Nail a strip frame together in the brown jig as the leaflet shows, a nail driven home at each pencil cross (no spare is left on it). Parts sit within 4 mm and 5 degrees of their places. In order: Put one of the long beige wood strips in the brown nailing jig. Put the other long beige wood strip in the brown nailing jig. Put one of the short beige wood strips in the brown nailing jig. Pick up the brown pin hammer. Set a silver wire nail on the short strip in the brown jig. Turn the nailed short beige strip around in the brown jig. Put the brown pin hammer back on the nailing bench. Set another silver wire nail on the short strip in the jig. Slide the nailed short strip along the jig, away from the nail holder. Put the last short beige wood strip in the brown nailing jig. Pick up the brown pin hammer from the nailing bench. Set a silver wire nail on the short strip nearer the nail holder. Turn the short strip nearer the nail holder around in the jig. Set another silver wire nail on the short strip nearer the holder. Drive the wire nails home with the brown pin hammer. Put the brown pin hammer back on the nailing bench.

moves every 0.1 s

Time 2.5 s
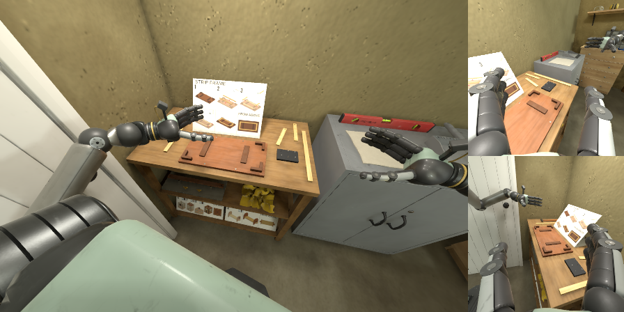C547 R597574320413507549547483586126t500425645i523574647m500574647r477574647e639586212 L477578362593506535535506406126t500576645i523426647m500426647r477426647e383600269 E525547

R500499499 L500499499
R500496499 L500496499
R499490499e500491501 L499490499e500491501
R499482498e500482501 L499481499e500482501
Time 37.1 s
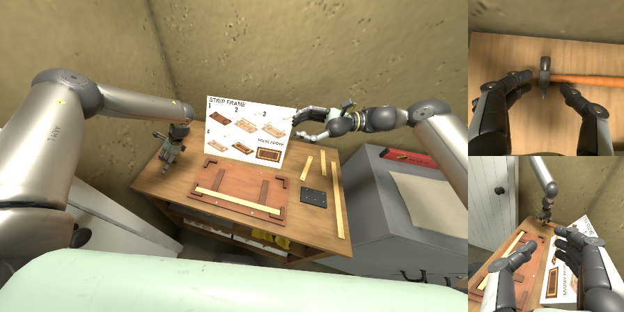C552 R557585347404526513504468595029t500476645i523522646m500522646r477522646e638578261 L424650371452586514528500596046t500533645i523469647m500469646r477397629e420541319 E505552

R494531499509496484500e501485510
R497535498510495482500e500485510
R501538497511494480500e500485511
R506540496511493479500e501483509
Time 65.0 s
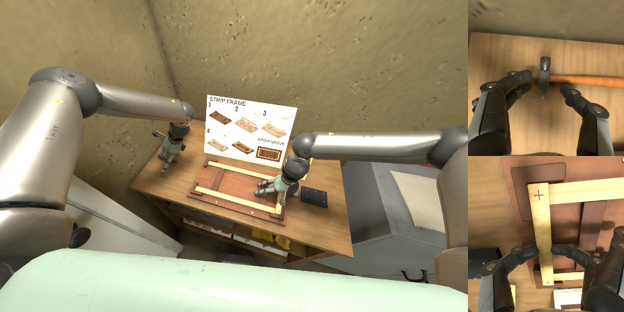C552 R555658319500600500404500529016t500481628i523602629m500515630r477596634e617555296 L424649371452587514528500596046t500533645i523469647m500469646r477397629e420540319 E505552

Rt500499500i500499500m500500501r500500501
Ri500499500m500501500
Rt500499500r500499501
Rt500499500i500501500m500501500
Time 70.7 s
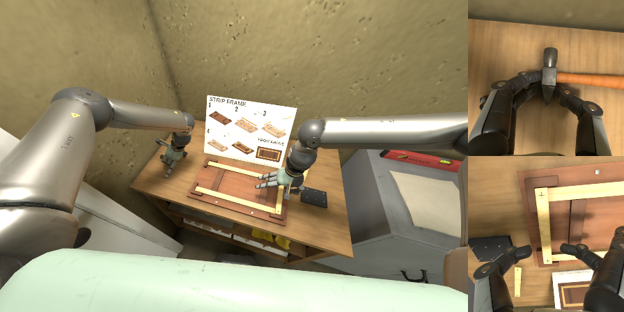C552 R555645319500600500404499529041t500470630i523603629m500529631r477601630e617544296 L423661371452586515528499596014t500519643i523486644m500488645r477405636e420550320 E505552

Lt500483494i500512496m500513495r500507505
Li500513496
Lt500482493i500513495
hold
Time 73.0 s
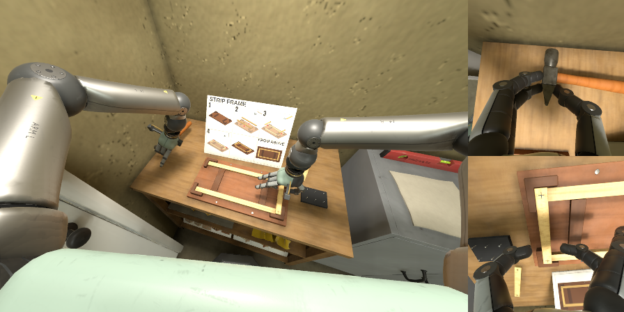C552 R555645319500600500404500529041t500470630i523603629m500529631r477601630e618544296 L423640371452587514529501596014t500519643i523487645m500488645r477424645e416537317 E505552

Lr500505501
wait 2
R500499499
R500496499 L501499499e505499502
R500492499e498493501 Le506497503
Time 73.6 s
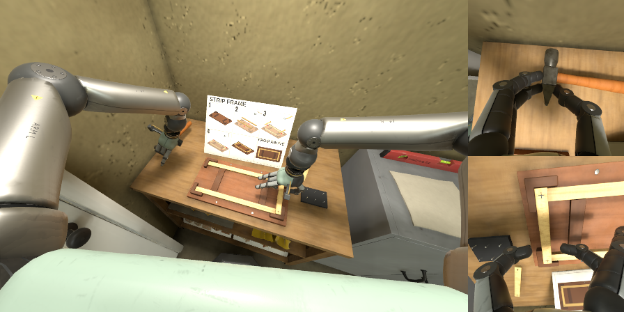C552 R555645319500600500404500529041t500470630i523603629m500529631r477601630e618543296 L423641371452587514529501596014t500519643i523487645m500488645r477429646e416537317 E505552

R500488499e498489501 Le505496503
R500486499e498487501 L500499498e505496503
R500483498e499485501 Le506495503
R500481498e499483501 Le506495503
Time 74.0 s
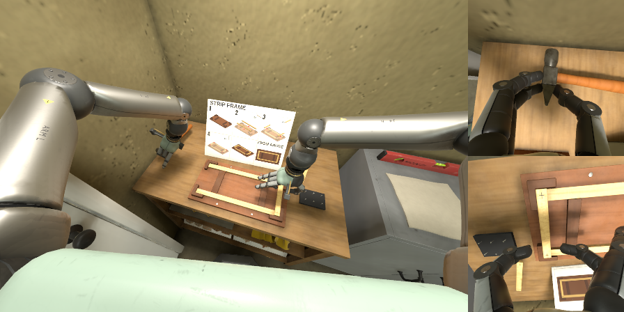C552 R555644319500600500404500529041t500470630i523603629m500529631r477601630e618543296 L423647371452587514529501596014t500519643i523487645m500488645r477429646e417541318 E505552

R500480499e498481501 Le507495504
R501480499e498480501 L500499498501500500500e507494503
R501479499e499481501 Le507495503
R500480499e499482501 L500497498e507495503
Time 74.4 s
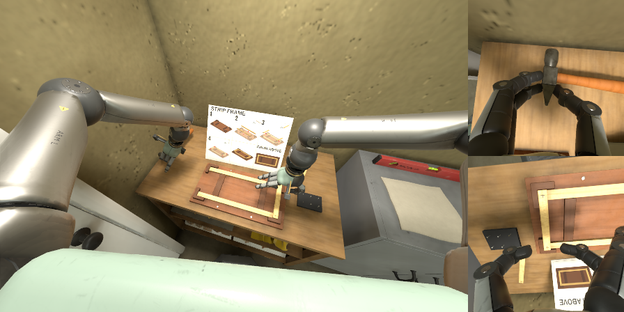C552 R555644319500600500404500529041t500470630i523603629m500529631r477601630e618543296 L423655371452587514528500596014t500519643i523487645m500488645r477429646e419546319 E505552

R500482499e498484501 Le507495502
R500485498e498486502 Le506496501
R500487498e498489501 Le506498502
R500490499e498491501 Le505498501
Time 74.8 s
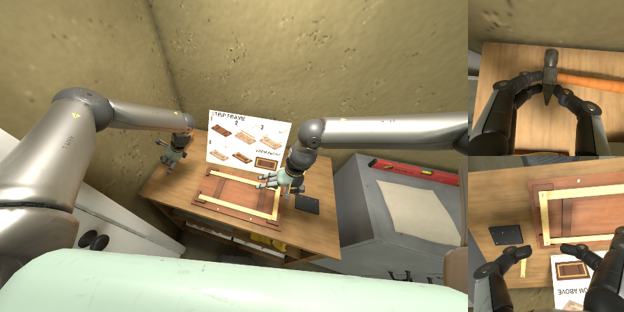C552 R555644319500600501404500529041t500470630i523603629m500529631r477601630e617543296 L423662371452587514528500596014t500519643i523487645m500488645r477429646e421550320 E505552

R500495499 L501498498
hold
hold
hold
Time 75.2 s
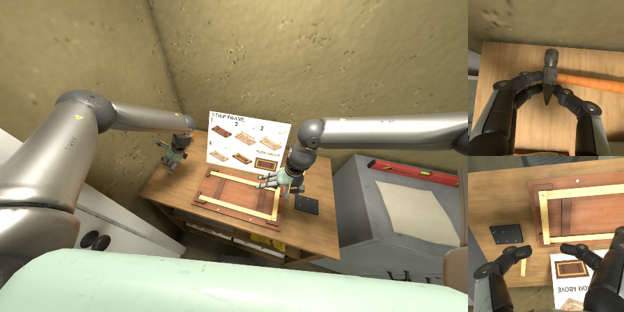C552 R554645319500600500404500529041t500470630i523603629m500529631r477601630e617544296 L423663371452587514528500596014t500519643i523487645m500488645r477429646e421552320 E505552

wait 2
L499498499
L498498499 B499499499
L495498499 B499498498
R501499498 L493497499501499501500 B498496497
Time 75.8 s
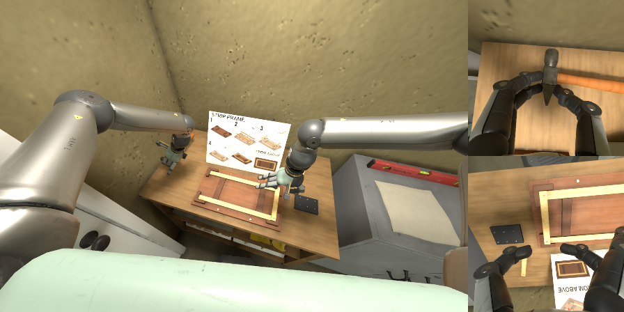C552 R555645319500600500404500529041t500470630i523603629m500529631r477601630e618543296 L422663371452587514528500596014t500519643i523487645m500488645r477429646e421551319 E505552

L491497499 B497495496
L490498499500499500500 B496494494
L487498500500498500500 B495493493
L485498500 B495492493
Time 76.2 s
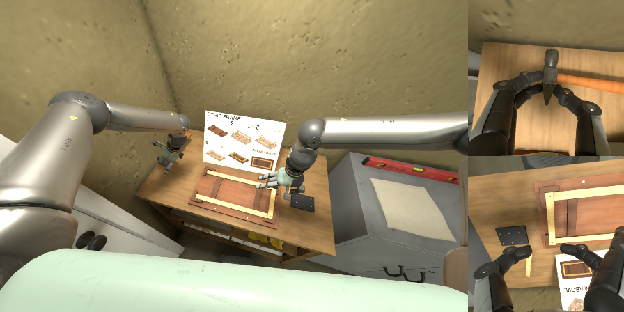C552 R555645319500600500404500529041t500470630i523603629m500529631r477601630e618543295 L417663371452587513526500596014t500519643i523487645m500488645r477429646e418552319 E505552

L483498500501498500500 B494491492
L481497500 B494490491
L479497500501498501500 B493489490
L478497500500498501500 B493488489
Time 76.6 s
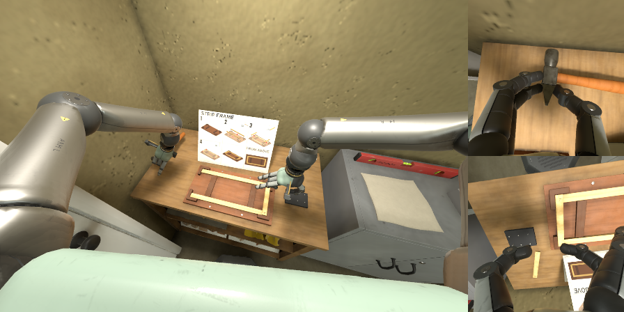C552 R555645319500600500404500529041t500470630i523603629m500529631r477601630e618543295 L409663372451586512524500597014t500519643i523487645m500488645r477429646e414551317 E505552

L478498499500498500500 B492487489
L476498499501498500500 B491487488
L475498499501497500500 B491487488
L474497499501497500500 B491486488
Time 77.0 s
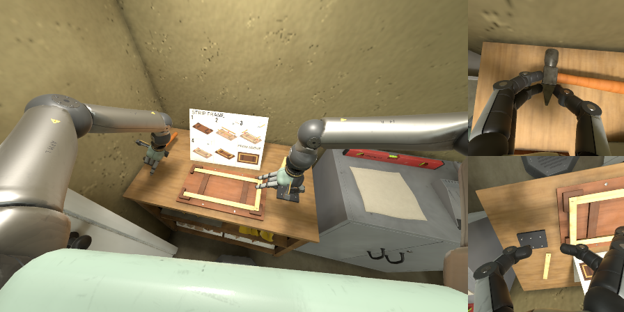C552 R555645319500600500404500529041t500470630i523603629m500529631r477601630e618543296 L398663372451587510520500598014t500519643i523487645m500488645r477429646e409552315 E505552

L472498499 B491486487
L474498499501498501500 B491486487
L474497498500497501500 B491486487
L474498498500497500500 B491486487
